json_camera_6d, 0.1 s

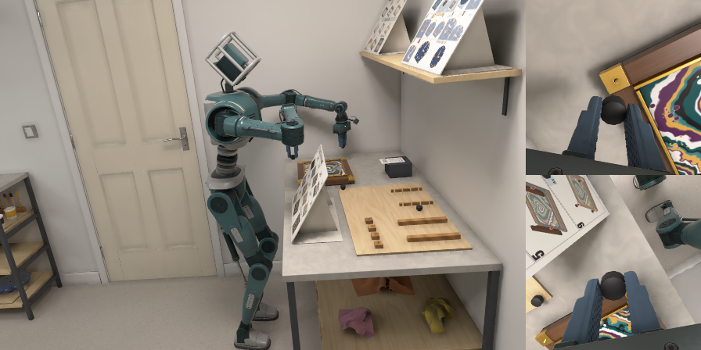R 139 -94 1923, 11 94 33, -91 -4 41, 23. L 448 -174 2323, 11 94 33, -68 31 -66, 23. Base. Camera 770, -11 -94 -33
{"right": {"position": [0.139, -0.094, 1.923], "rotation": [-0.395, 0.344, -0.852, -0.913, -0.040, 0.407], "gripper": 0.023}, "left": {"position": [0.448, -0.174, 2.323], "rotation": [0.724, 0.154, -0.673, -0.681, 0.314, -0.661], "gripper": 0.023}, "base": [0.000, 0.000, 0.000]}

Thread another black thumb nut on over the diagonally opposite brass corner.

{"right": {"position": [0.139, -0.093, 1.922], "rotation": [-0.395, 0.346, -0.851, -0.913, -0.041, 0.407], "gripper": 0.014}, "left": {"position": [0.448, -0.174, 2.322], "rotation": [0.724, 0.155, -0.672, -0.681, 0.315, -0.661], "gripper": 0.013}, "base": [0.000, 0.000, -0.001]}
